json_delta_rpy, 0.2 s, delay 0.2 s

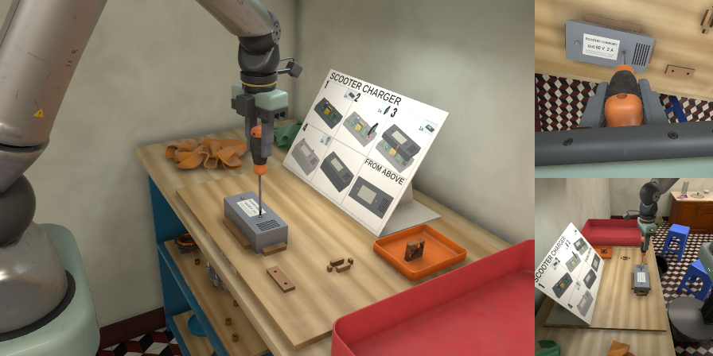R 502 123 1028, 0 0 -100, 28 -96 0, 32. Camera 119 -633 1391, 42 79 -45, 88 -47 1

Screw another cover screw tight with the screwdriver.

{"arm": {"position": {"x": 0.2, "y": 1.7, "z": 0.0}, "rotation": {"roll": 0.0, "pitch": -0.1, "yaw": -24.2}, "grip": 0.20}}
